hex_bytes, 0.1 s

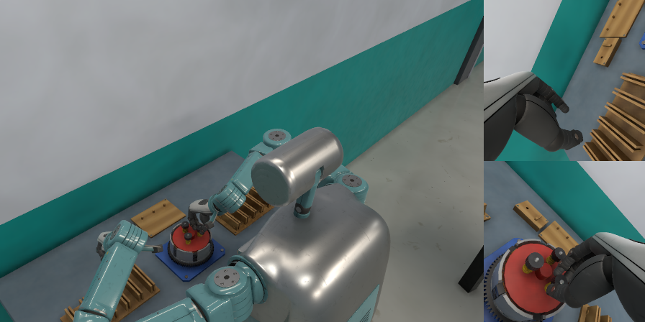R -48 1020 935, 0 100 0, -75 0 66, 15, tips 20 31 124, 23 59 125, 5 62 125. L -279 939 707, -23 96 -14, 53 0 -85, 21, tips 15 -22 125, 15 -72 126, 6 -43 74. Base. Camera 1142, 5 62 79, 100 -9 0

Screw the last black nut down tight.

8078007FF816804897FFF7F27FD80A800800800800800800800800800800800800C90800800800800800800800800800800800800
